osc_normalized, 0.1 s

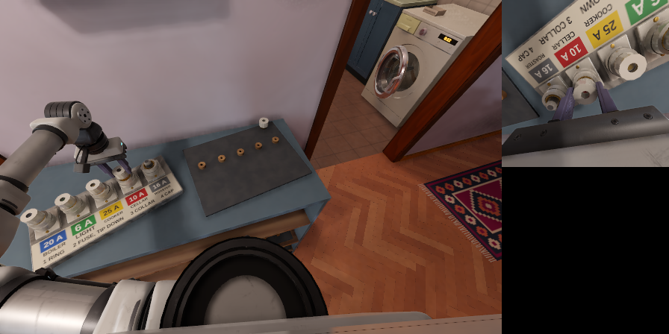R 643 393 895, 0 0 -100, -27 96 0, 39. Base. Camera 243 -5 1422, 60 -4 -80, -6 -100 0

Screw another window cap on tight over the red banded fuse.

[0.000, 0.000, 0.000, 0.000, 0.000, 0.000, 0.02, 0.000, 0.000, 0.000]
